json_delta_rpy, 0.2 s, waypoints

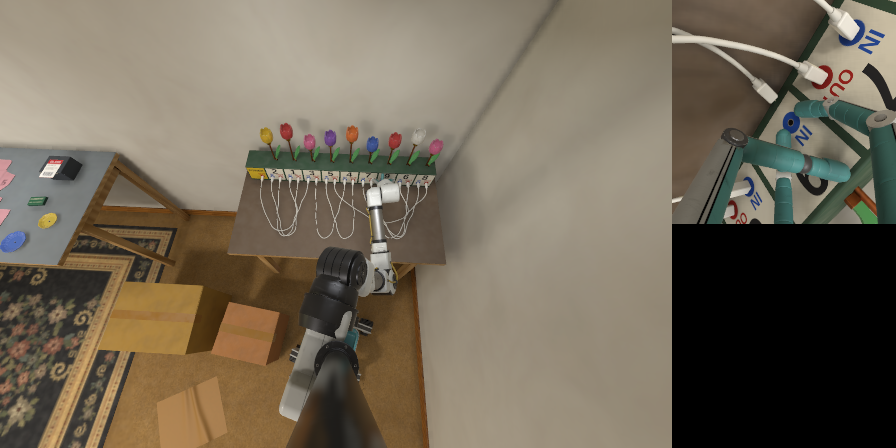R -16 -822 893, 16 -64 -75, 20 -72 66, 45, tips 0 52 155, 15 9 200, -15 8 199. Base. Head -72 66. Camera -11 -66 1991, 12 -38 -91, -95 -31 0

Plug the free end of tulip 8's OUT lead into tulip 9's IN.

{"arm": {"position": {"x": -4.7, "y": 17.5, "z": 13.2}, "rotation": {"roll": 0.5, "pitch": 0.1, "yaw": 2.0}, "grip": 0.27, "thumb": {"thumb_x": 0.0, "thumb_y": 3.0, "thumb_z": -2.0}, "index": {"index_x": -0.2, "index_y": -0.2, "index_z": 0.1}, "middle": {"middle_x": -0.3, "middle_y": 0.3, "middle_z": 0.1}}, "base": {"forward": 0.0, "left": 0.2, "turn_left": 0.0}}
